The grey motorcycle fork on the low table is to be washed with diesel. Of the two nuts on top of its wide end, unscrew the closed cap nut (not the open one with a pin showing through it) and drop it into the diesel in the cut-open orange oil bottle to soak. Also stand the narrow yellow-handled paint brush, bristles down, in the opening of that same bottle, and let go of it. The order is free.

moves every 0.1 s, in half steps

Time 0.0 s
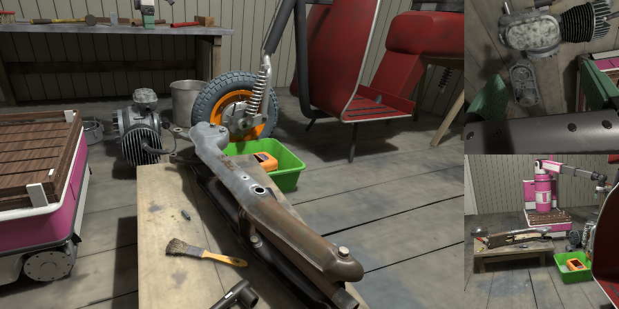C528 R415519568500600500534499406094e399467549

R502498499
R506500490500506500500
R514504476500514500494
R529510450500528500500
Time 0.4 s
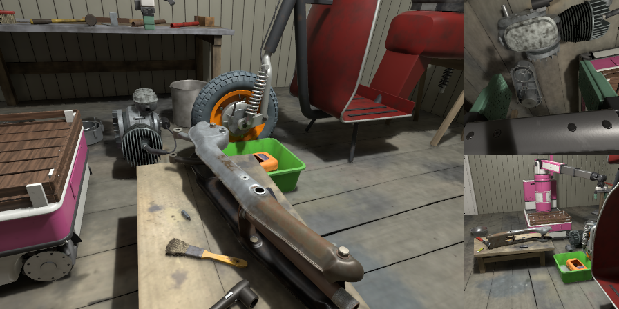C528 R417520565501600500527499404088e400467548

R545518427500544500495
R558524405500556500500
R564526395500562500495
R564526392500562500500
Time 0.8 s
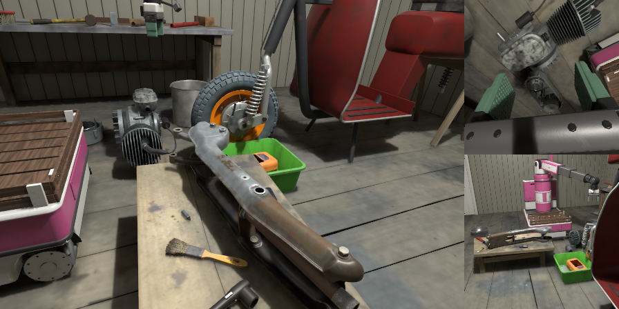C528 R429525546500600500489500401078e409471532

R564528392500564500495
R564528392500564500500
R566528391500564500495
R566526391500564500500
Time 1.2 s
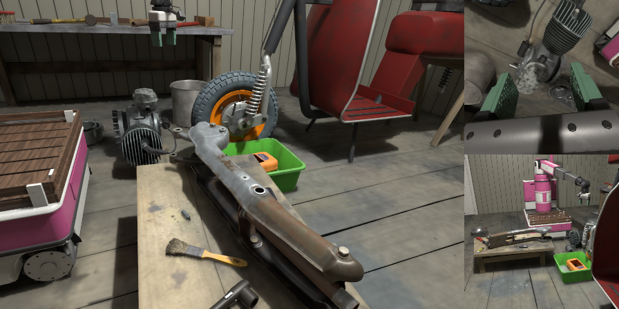C528 R442531524500600500446500416068e420477512

R566528391500564500495
R564528392498564501500
R564528392498564501495
R566526391499564498500
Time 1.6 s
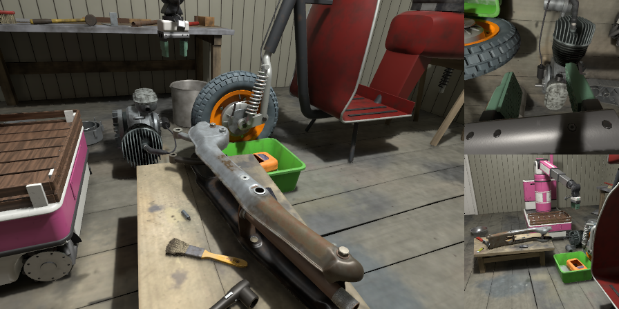C528 R453536505499600500418499443058e432482493

R566528391499564498495
R566528391499564498500
R565528394498564501495
R565528394498564501500
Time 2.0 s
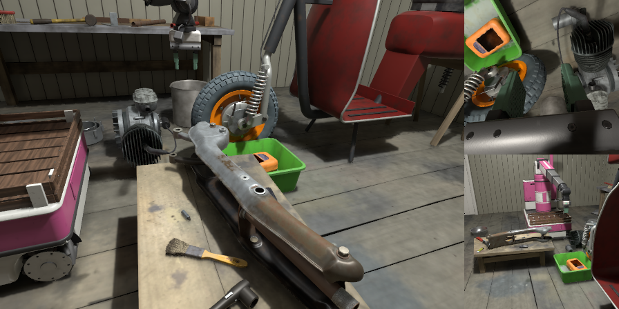C528 R468543480499600500400499490048e444487473

R565528394500564500495
R564528392499564498500
R564528392500564500495
R565530394498562501500
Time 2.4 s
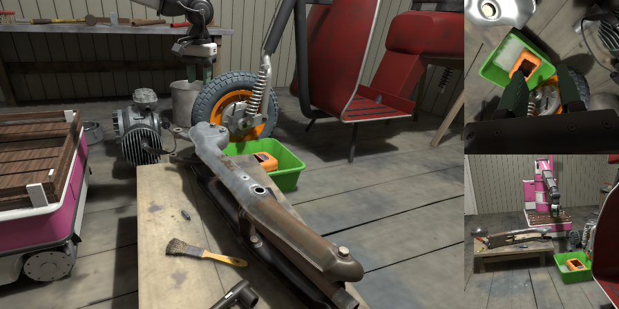C528 R479548461500600501404500529038e456493454

R564532395498562501500
R554546410497552499500
R539564433499540498500
R524570462499524498500
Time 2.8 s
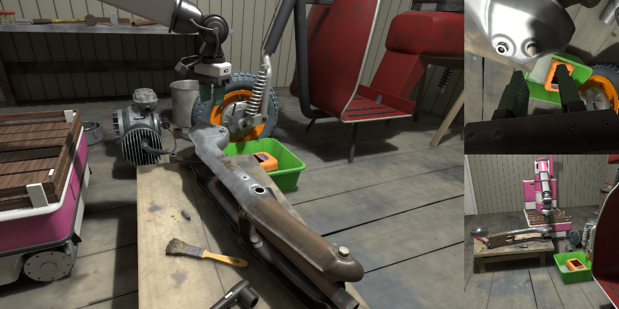C528 R491560442500600500423500564038e467502438

R510558485500510500497
R502534496500502500497
R500514500500500500497
hold
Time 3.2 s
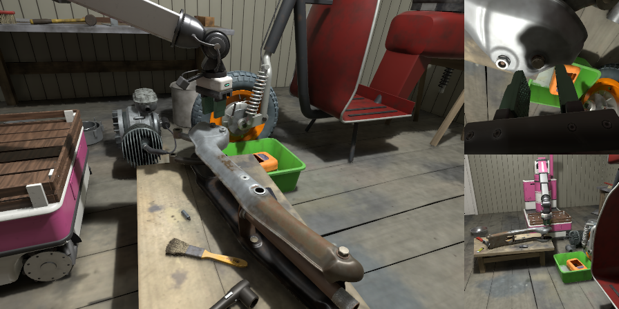C528 R491567441500600500425500566035e468510436

hold
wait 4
R498496501
hold
hold
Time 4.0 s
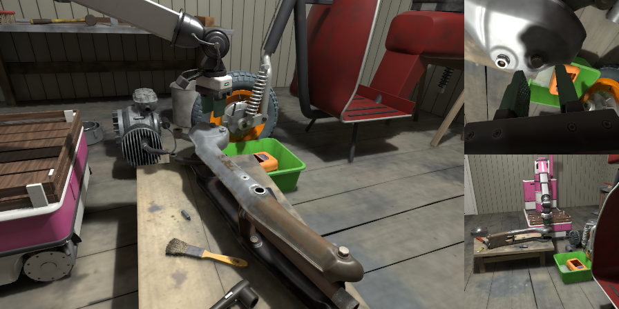C528 R491566441500600500425500566035e468509437

hold
R500506496500498500497
R499516491
R500528488
R501532490500500500495
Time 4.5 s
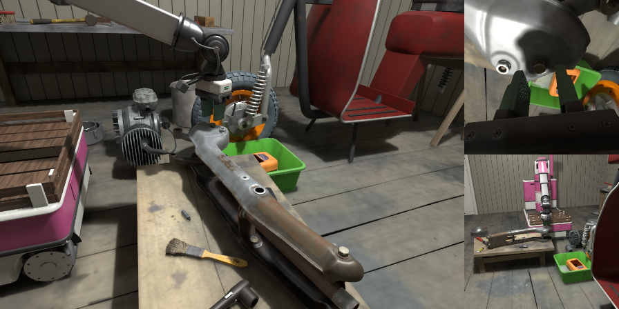C528 R491569440500600500424500565035e468512435

R500530493
R499522498
R500512500
hold
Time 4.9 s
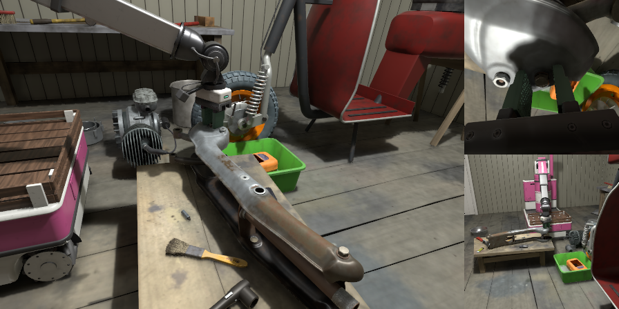C528 R491575439500600500424500565030e468517435

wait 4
R500500500500500500470
hold
R500498500
hold
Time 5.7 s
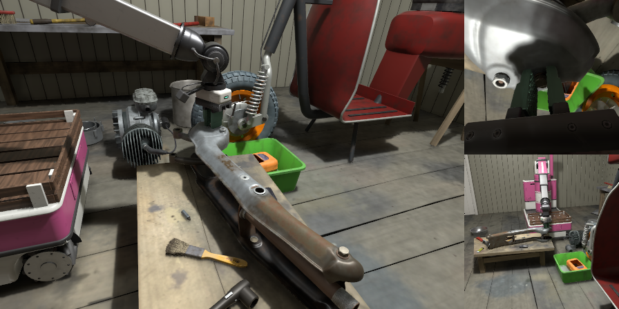C528 R491575439500600500424500565015e468517435

hold
R500498500
R500496500500490500500
R500492500500476500500
R500492500500448500500
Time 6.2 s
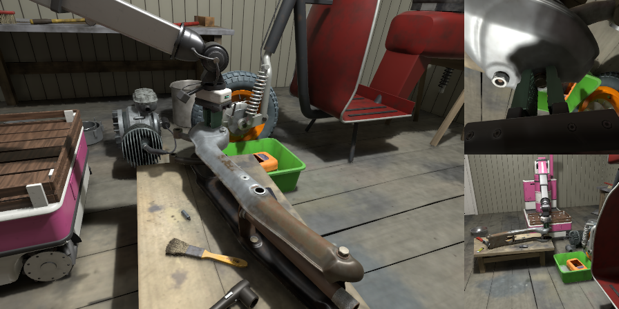C528 R491575439500600500421500562015e468517435

R500490500500416500500
R500490500500394500500
R500490500500386500500
R500490500502386499500
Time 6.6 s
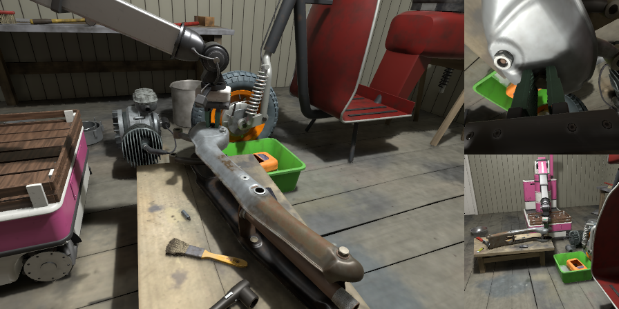C528 R491575439499600500400499498015e468517435

R500492500502386499500
R500492500502386499500
R500492500500384500500
R500492500500384500500
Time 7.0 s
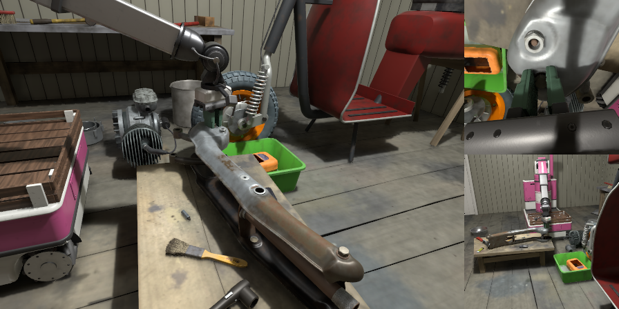C528 R491575439500600500425500434015e468517435

R500492500502386499500
R500492500502386499500
R500492500502386499500
R500492500499384498500
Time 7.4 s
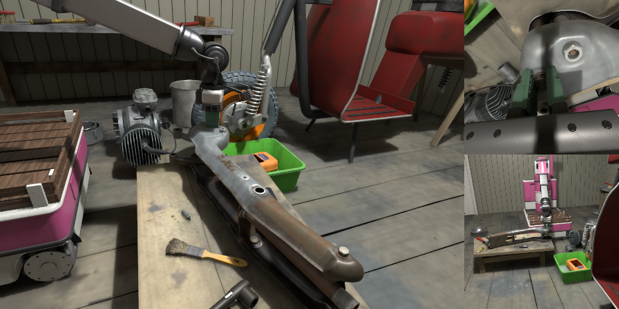C528 R491575439500600500505500400015e468517435

R500492500499386498500
R500492500502386499500
R500492500502386499500
R500492500500384500500
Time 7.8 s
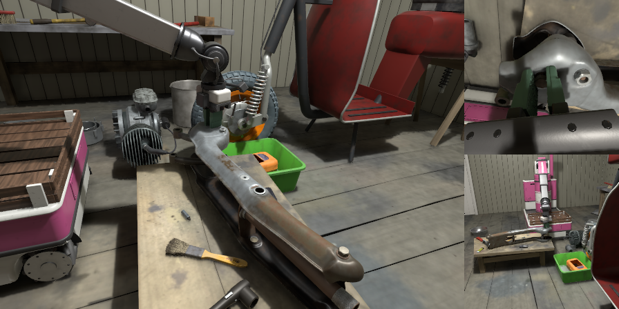C528 R491575439500600500575500433015e468517435

R500492500500384500500
R500492500500386500500
R500492500502386499500
R500492500502386499500
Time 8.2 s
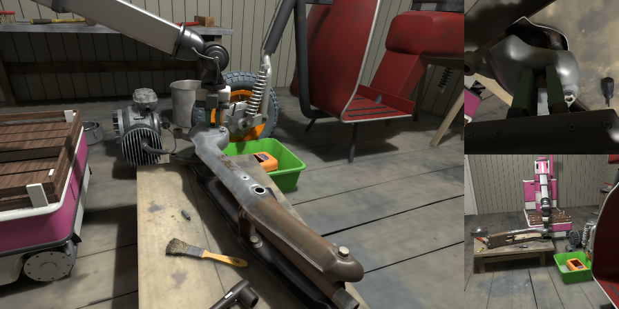C528 R491574439500600500600500497015e468517435

R500492500502386499500
R500492500499386498500
R500492500499384498500
R500492500502384499500
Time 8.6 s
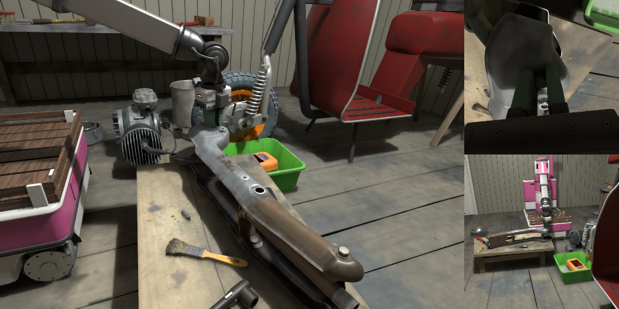C528 R491574439500600500564500576015e468517435

R500492500502386499500
R500494500500410500500
R500494500500452500500
hold
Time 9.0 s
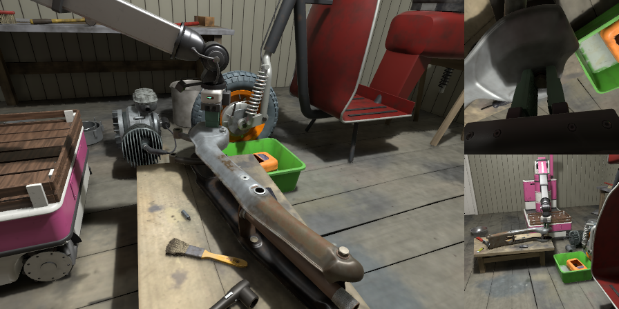C528 R491574439500600500510500600015e468517435

hold
R500494500500500500500
R500494500500500500512
hold
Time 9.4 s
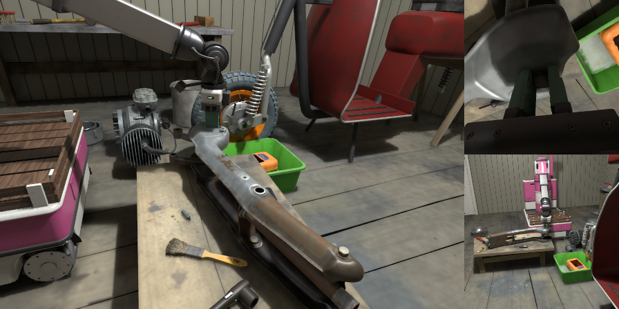C528 R491574439500600500509500600028e468517435

hold
R500498500
R500500500500502500500
R500502500500516500500
R500504500500536500500
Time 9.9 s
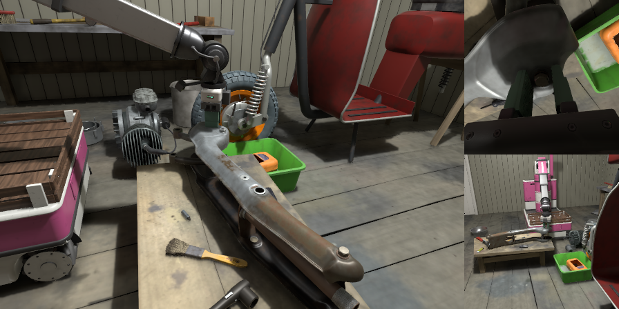C528 R491574439500600500513500599027e468516435

R500502500500568500500
R500500500500594500500
R500498500500608500500
R500498500500612500500
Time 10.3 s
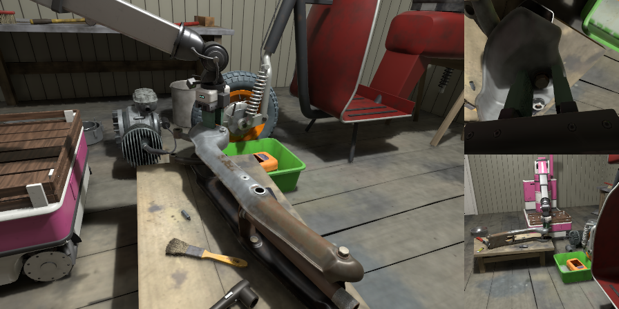C528 R491574439500600500565500576027e468517435

R500498500500612500500
R500498500501612502500
R500498500501612502500
R502498499498612501500
